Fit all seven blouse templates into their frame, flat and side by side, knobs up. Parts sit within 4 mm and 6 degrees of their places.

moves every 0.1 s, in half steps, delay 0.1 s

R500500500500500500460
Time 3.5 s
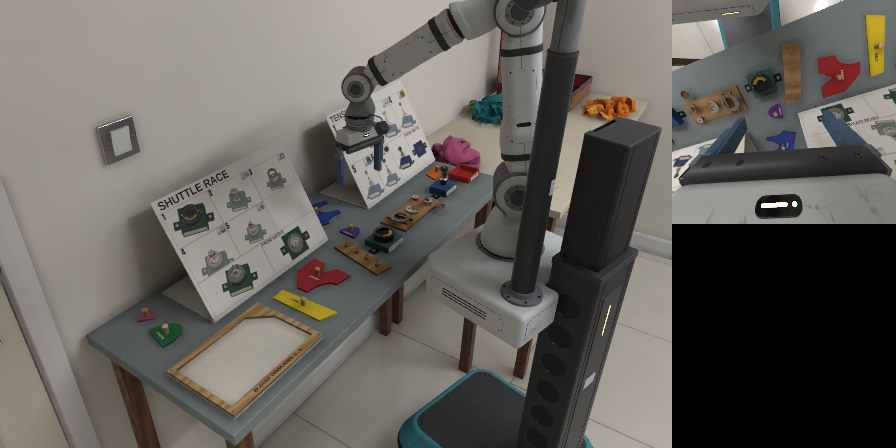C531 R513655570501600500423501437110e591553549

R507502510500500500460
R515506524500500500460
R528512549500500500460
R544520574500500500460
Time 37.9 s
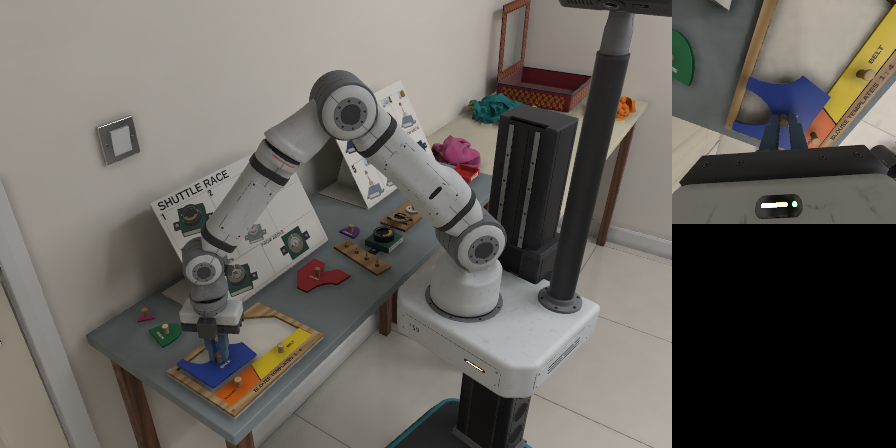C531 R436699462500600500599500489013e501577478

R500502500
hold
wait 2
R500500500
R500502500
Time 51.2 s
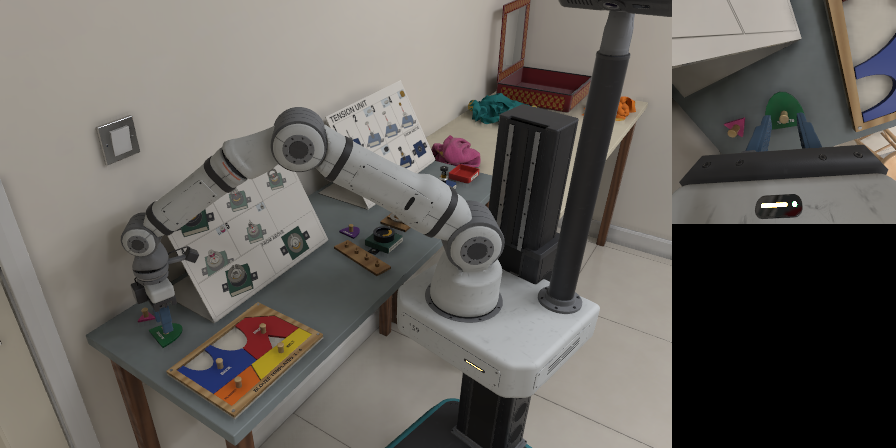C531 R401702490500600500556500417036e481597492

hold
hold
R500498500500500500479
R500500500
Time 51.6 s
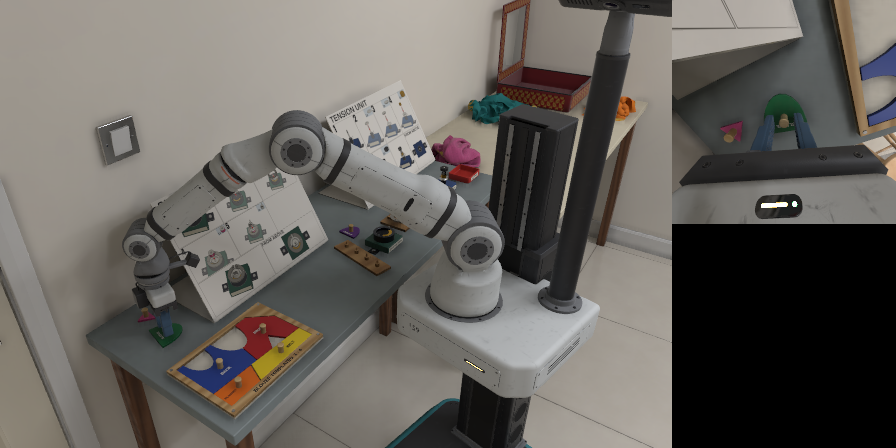C531 R401704490500600500556500417028e480598492

hold
hold
hold
hold
R500482500
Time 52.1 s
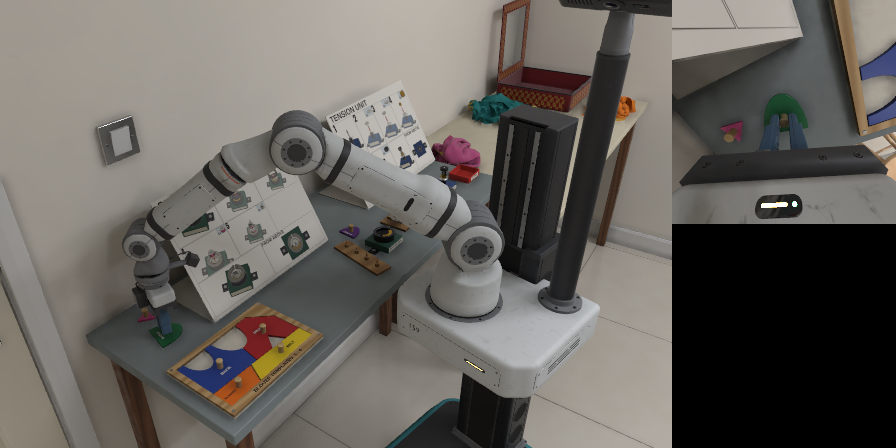C531 R401704490500600500556500417013e480598492

R504460498500502500500
R515432489501506502500
R531422477500516500500
R553444466500542500500
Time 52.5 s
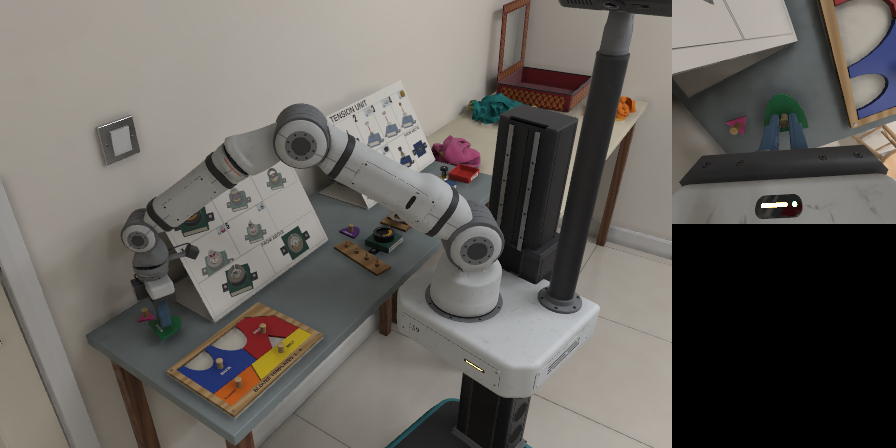C531 R402696489500600500554500416013e483593492

R573480463497566499500
R582498472497582499500
R582498483499588498500
R583500494499590498500
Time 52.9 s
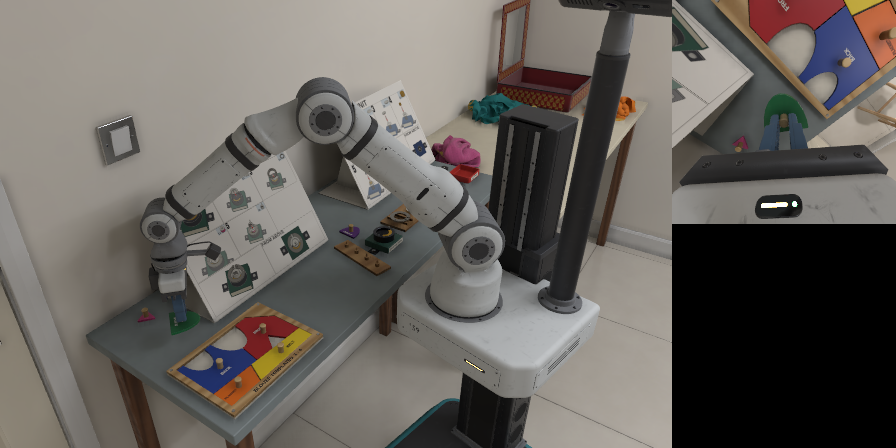C531 R417690482499600500513500401013e494581489

R581504499499590498500
R574516500500580500500
R563530498500568500500
R537540499499546498500
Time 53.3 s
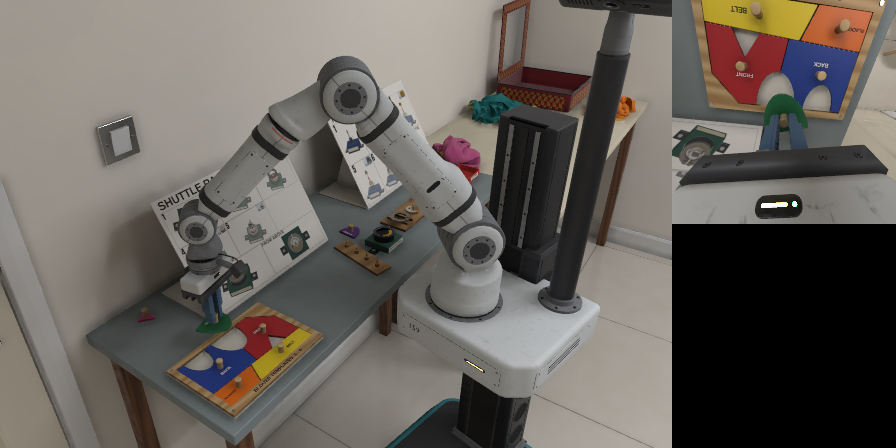C531 R434691481499600500451500413013e504573488

R513540501499526498500
R501532502
R500518500
R500508500
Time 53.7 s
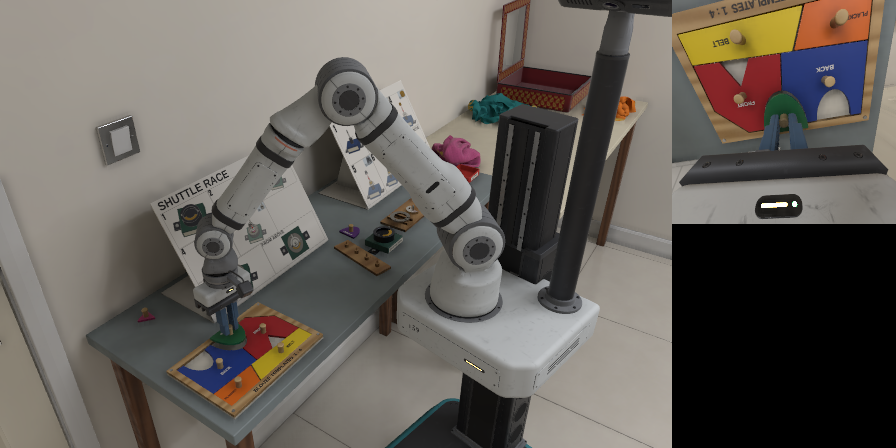C531 R439699481500600500432500427013e502574488

R500502500500500500500
hold
hold
hold
R500502500
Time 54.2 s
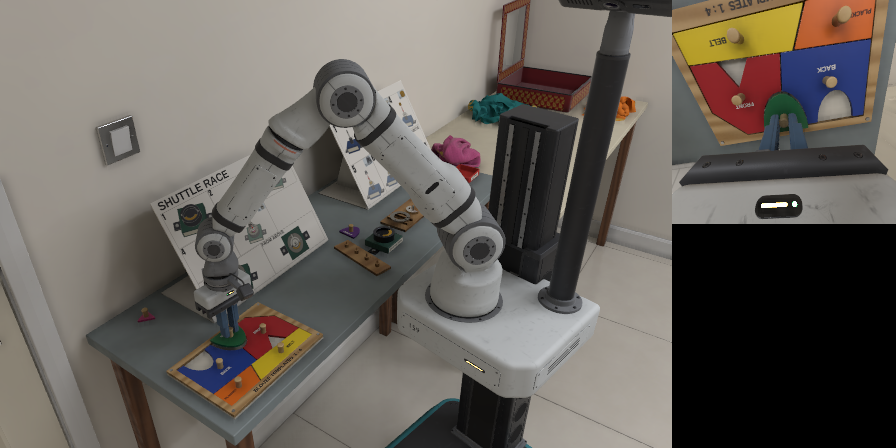C531 R439700481500600500432500427013e502575488

R501504502
R501506502
R500508500
R500508500
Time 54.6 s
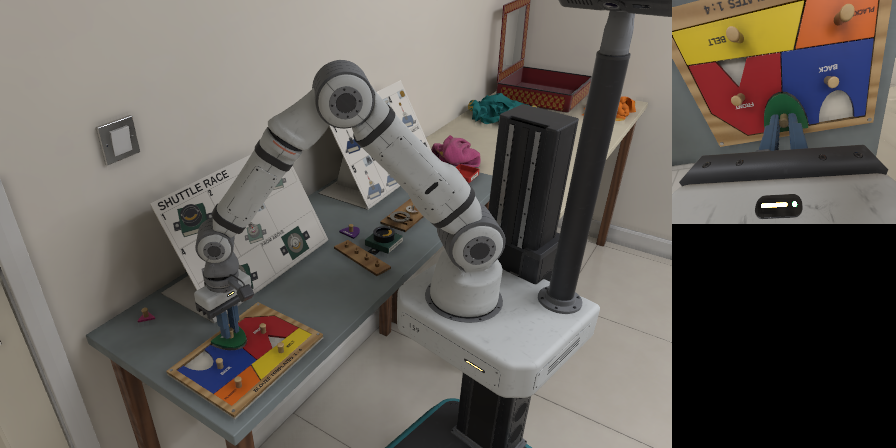C531 R439701481500600500432500427013e501575488

R500508500
R500506500
R500504500
hold
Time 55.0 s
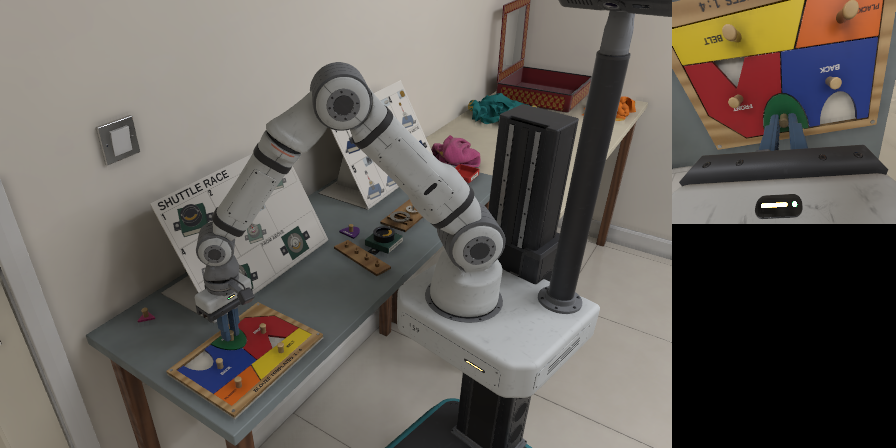C531 R439703481500600500432500427013e500576488

hold
hold
R500500500500500500515
hold
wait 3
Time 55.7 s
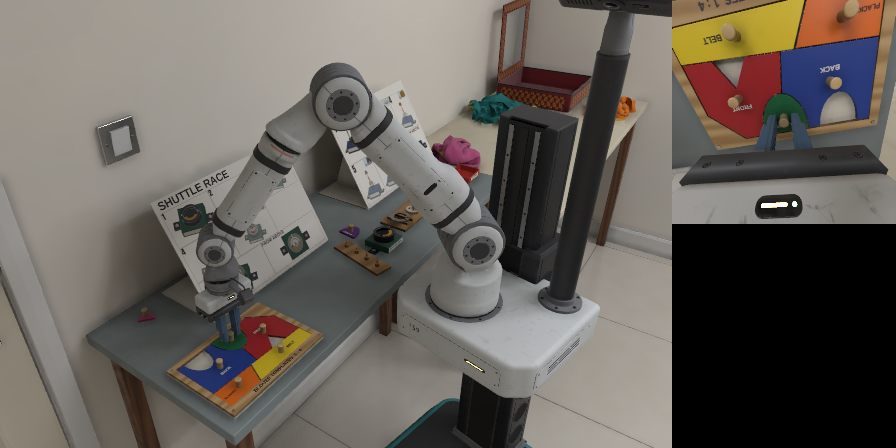C531 R439703481500600500432500427025e500576488

hold
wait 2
R500480500
R502458504500498500508
R514438522500492500500
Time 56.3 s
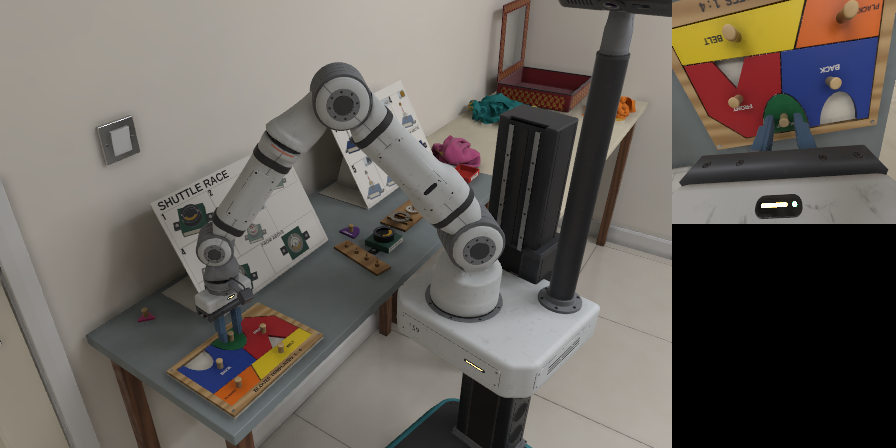C531 R439702481500600500432500427028e501575488

R529434544500484500500
R546452574500476500500
R560478596500470500500
R565494607500466500500
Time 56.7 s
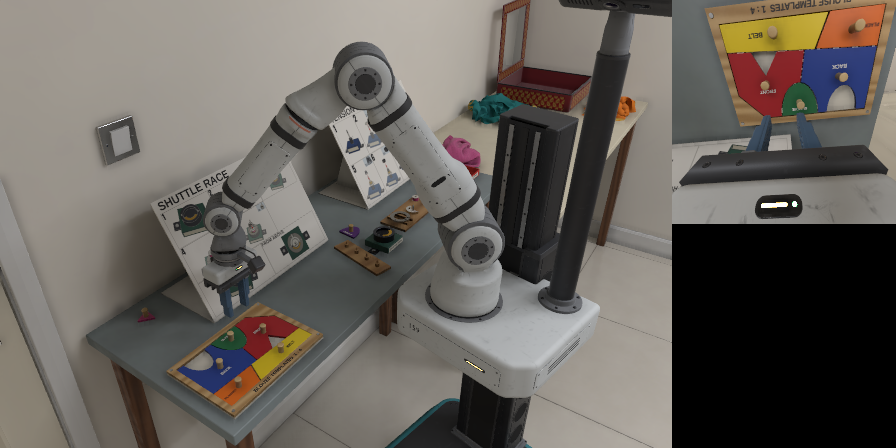C531 R444690491500600500441500419036e511568493

R565498607502462499500
R564502605503460501500
R566504604502458499500
R564502605502456499500
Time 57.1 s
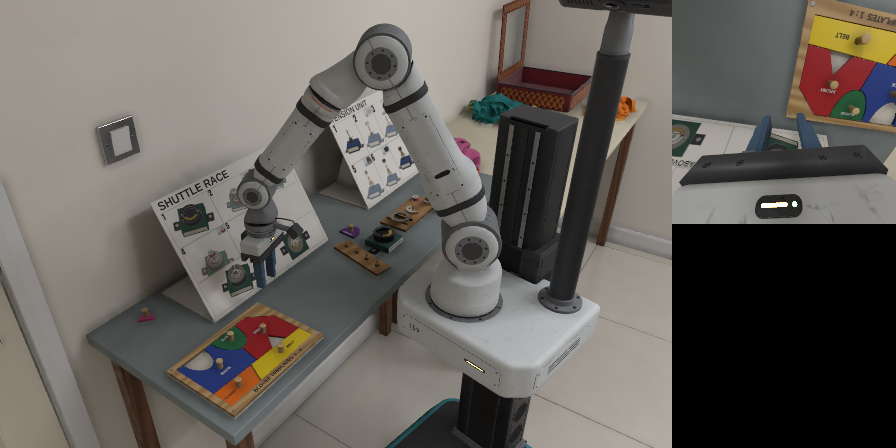C531 R458689513499600500465499406036e521563502

R564502605502456499500
R564504605502456499500
R564504605502454499500
R564504605502454499500
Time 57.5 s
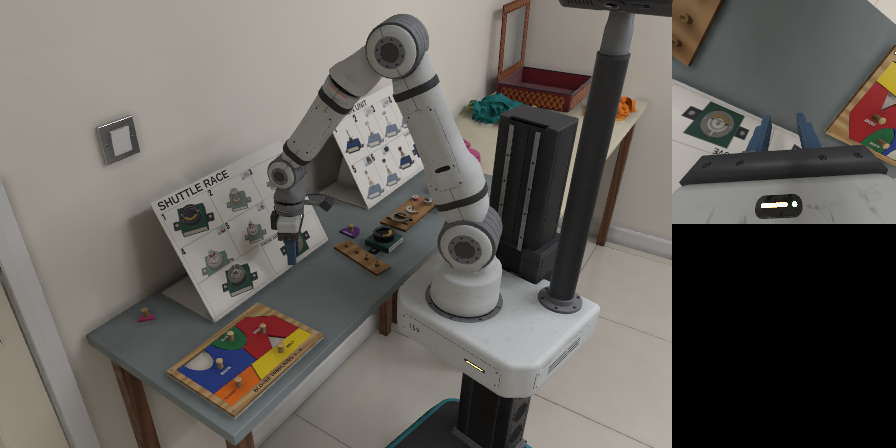C531 R472690535500600499497499400036e527561511

R564504605503456501500
R566504604503458501500
R567504606504458498500
R565504607504460498500
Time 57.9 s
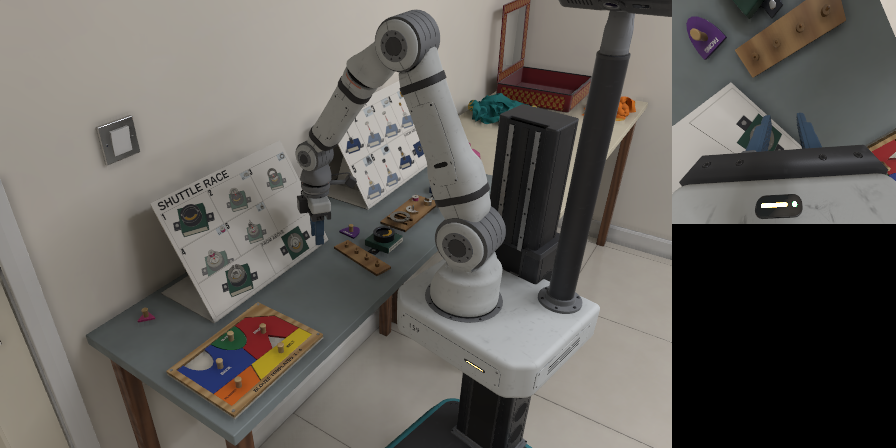C531 R486690557499600499530499405036e533561520

R565506607502464499500
R563510601502470499500
R557512593502474499500
R543514573502482499500
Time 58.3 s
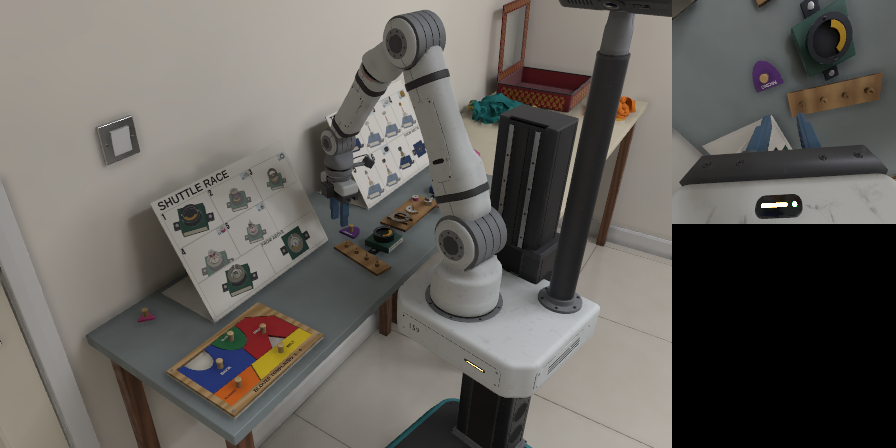C531 R500692579499600499554500416036e537563531

R528516549501488497500
R513516525
R504514509502498499500
R501508502
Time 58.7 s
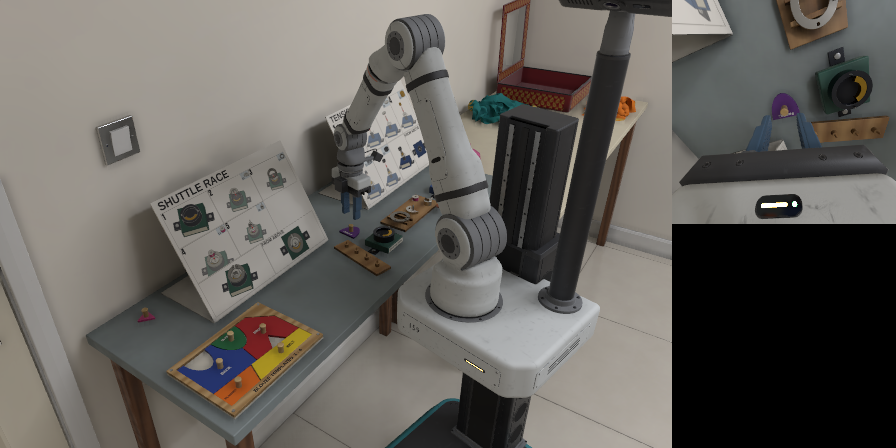C531 R507695591500600499562499422036e538567539

hold
hold
hold
hold
R498512496
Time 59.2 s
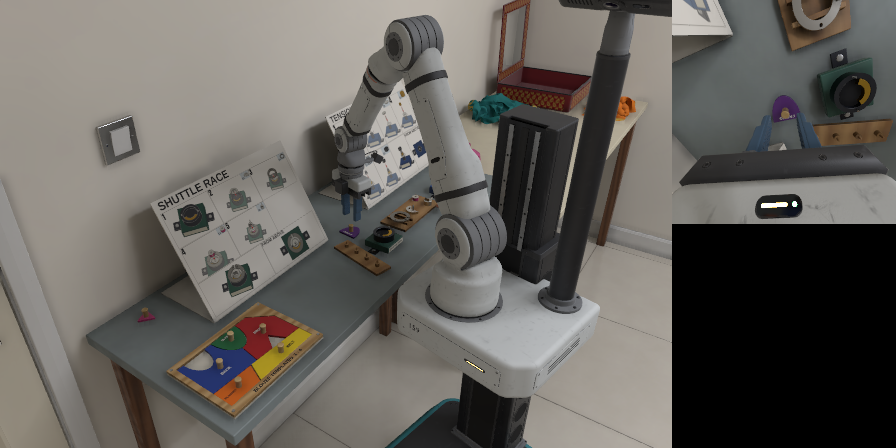C531 R507696591500600500562500422036e538567539

R497524493
R495534494
R497538497500500500492
R499530498
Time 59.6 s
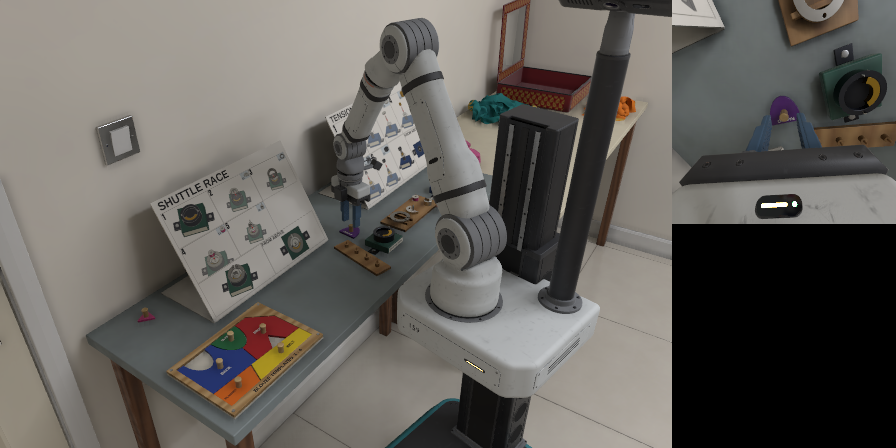C531 R506701590500600500563500422036e536569542

R500518500
hold
hold
R500500500500500500480
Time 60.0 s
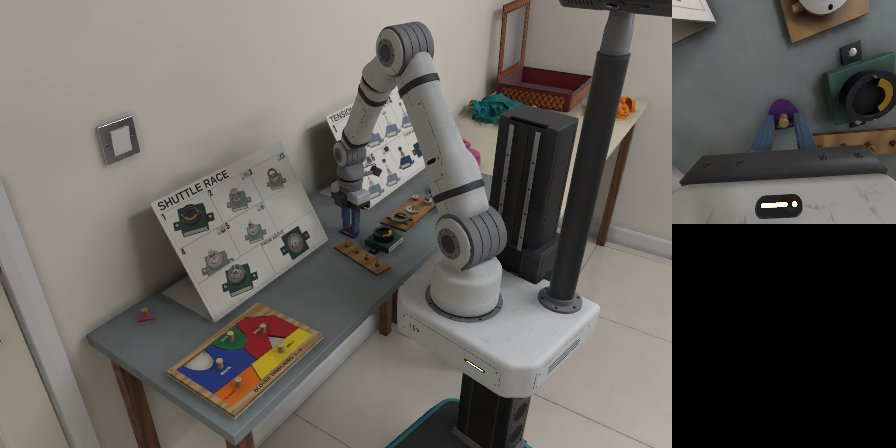C531 R506705590500600500563500422028e534571544

hold
hold
hold
hold
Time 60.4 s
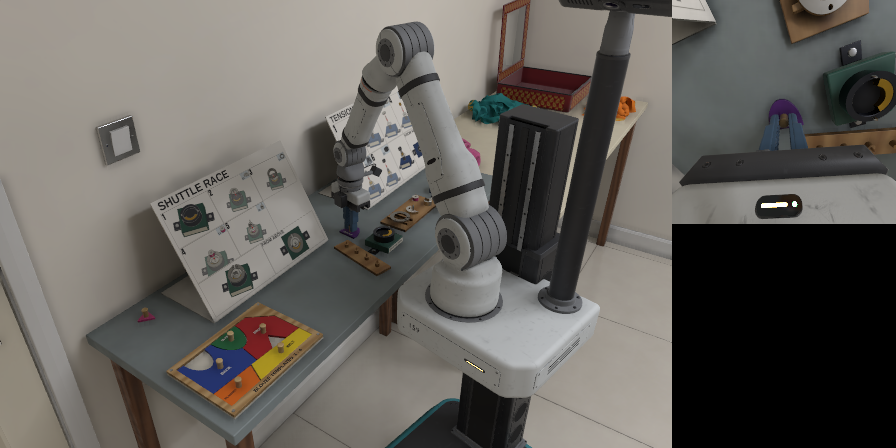C531 R506705590500600500563500422013e534571544

hold
R500478500
R500456496500504500500
R499436472500510500500
R494430443500516500500
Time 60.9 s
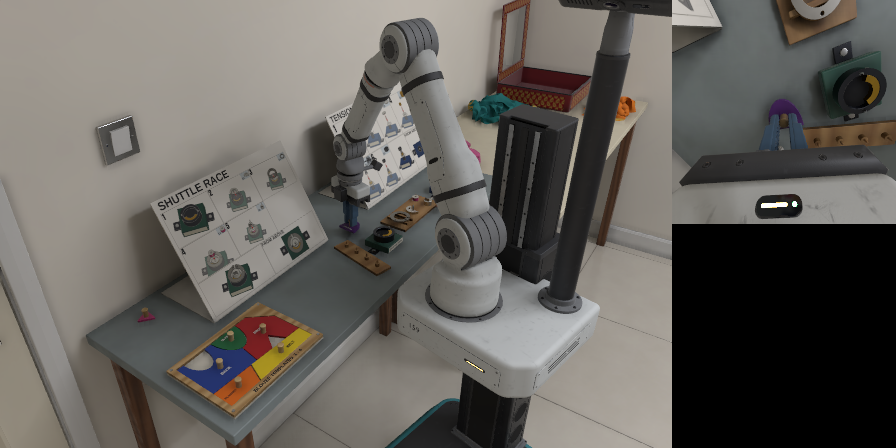C531 R506699589500600500561500421013e536569541

R489448411500522500500
R484476387498526501500
R473492381498528501500
R461498384498532501500
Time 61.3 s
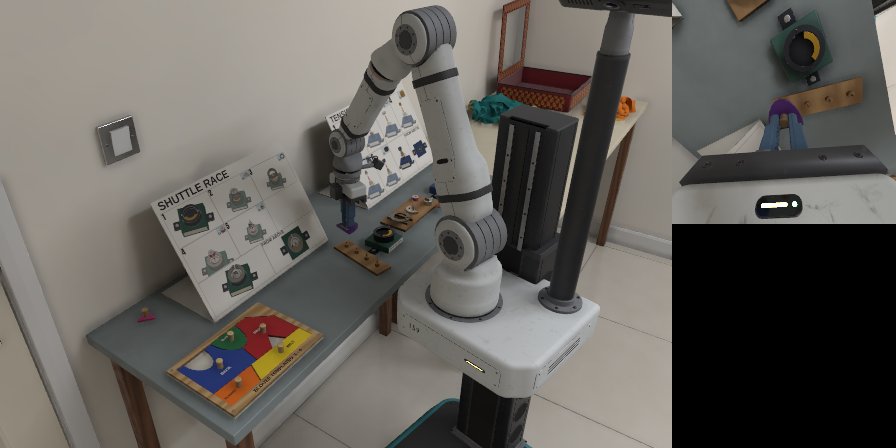C531 R504690569500600501546501411013e541560525

R449500387498534501500
R438500392498534501500
R431500395498536501500
R426500399498538501500
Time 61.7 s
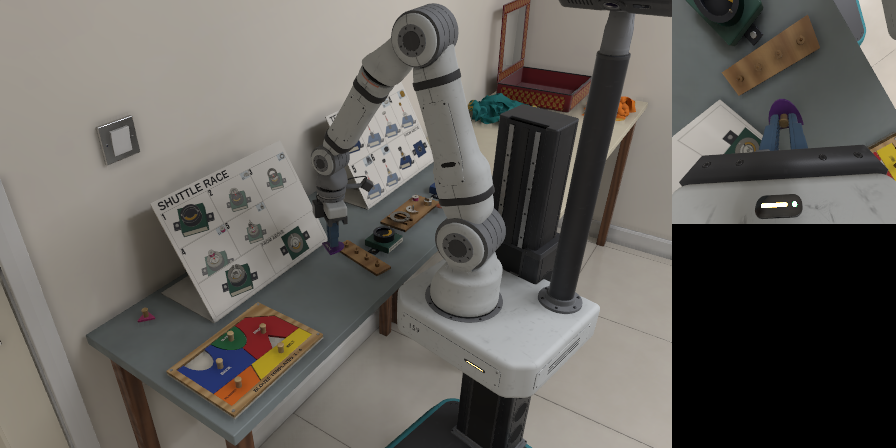C531 R493689545500600501523501403013e539557514

R422500404496538502500
R418502405496538502500
R416502406498540501500
R418500405498540501500
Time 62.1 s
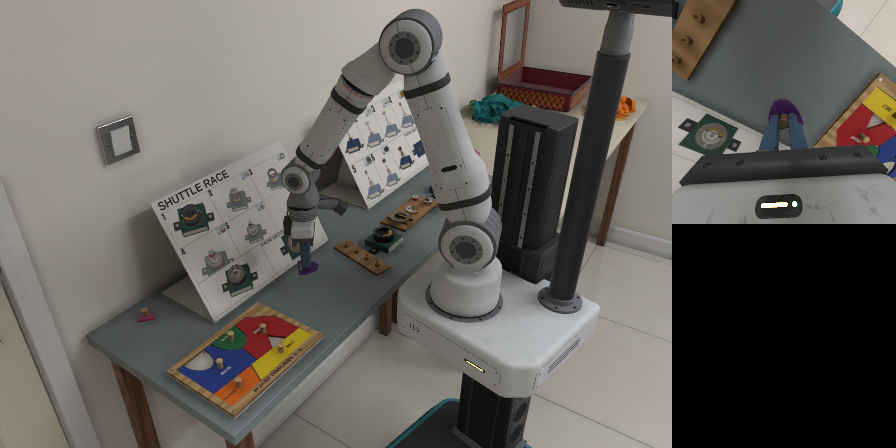C531 R476689524500600501494501400013e532558507

R418500405498538501500
R417500408498538501500
R414502407498538501500
R414502407496536502500
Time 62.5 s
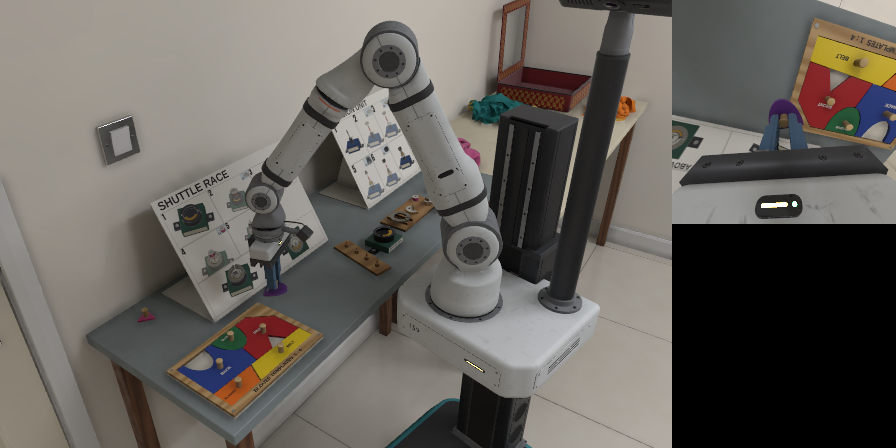C531 R459689504500600501466501406013e522562499

R416502406498534501500
R415504404498532501500
R415506404498530501500
R416510406498528501500
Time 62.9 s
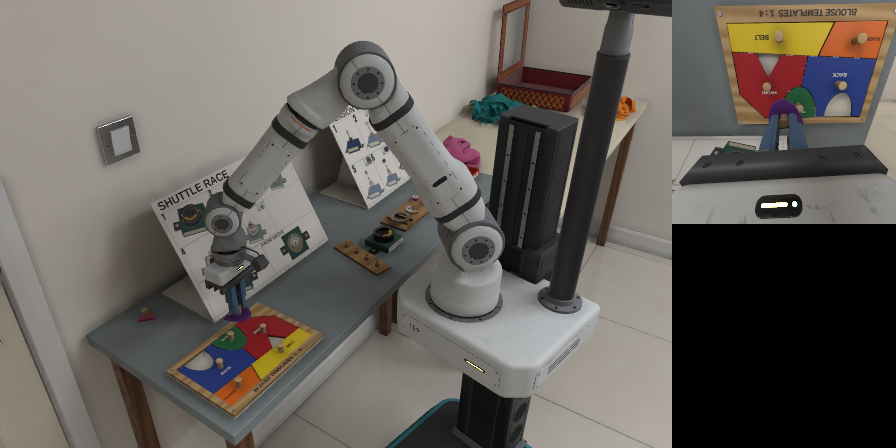C531 R441690484500600501444501417013e511568491

R421516412498524501500
R433526425498520501500
R459536453498512501500
R483542481498506501500
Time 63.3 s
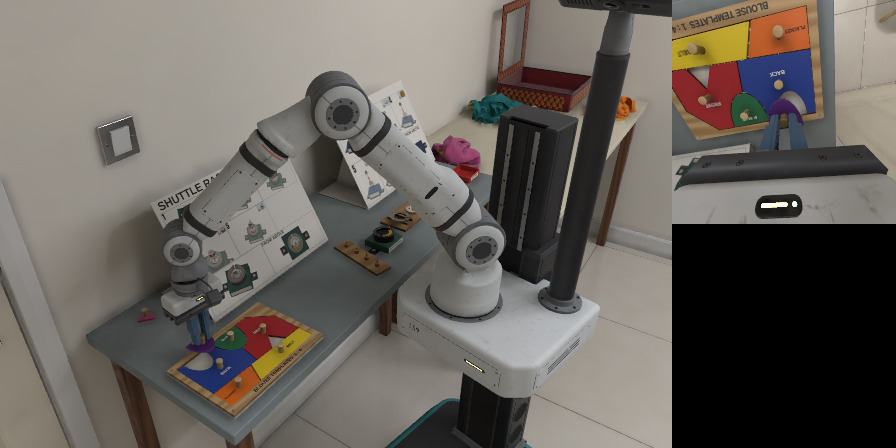C531 R426694467500600500430501428013e499578482

R495534498
R499522503
hold
hold
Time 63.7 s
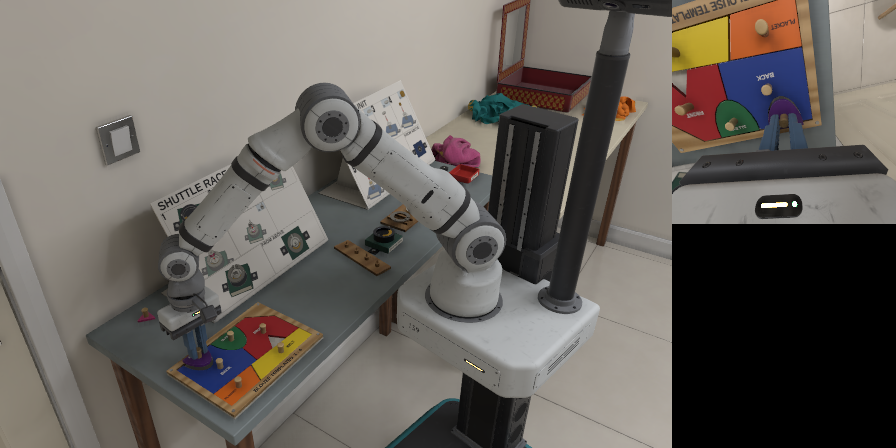C531 R425700466500600500429500429013e494582480

hold
R500500500
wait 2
R501502502500502500500
R501504502
R501504502
